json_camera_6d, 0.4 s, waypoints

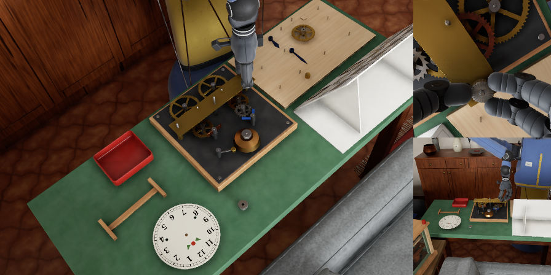R 111 -178 1306, 9 53 84, -5 -84 53, 14, tips 0 -22 158, 15 15 160, -15 14 160. Camera 1929, -10 -53 -84
{"arm": {"position": [0.111, -0.178, 1.306], "rotation": [-0.994, 0.091, 0.054, -0.049, -0.845, 0.533], "gripper": 0.014, "thumb": [0.000, -0.022, 0.158], "index": [0.015, 0.015, 0.160], "middle": [-0.015, 0.014, 0.160]}}

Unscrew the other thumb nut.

{"arm": {"position": [0.110, -0.178, 1.306], "rotation": [-0.681, 0.653, -0.332, -0.726, -0.543, 0.422], "gripper": 0.000, "thumb": [0.000, -0.018, 0.156], "index": [0.015, 0.010, 0.158], "middle": [-0.015, 0.009, 0.158]}}
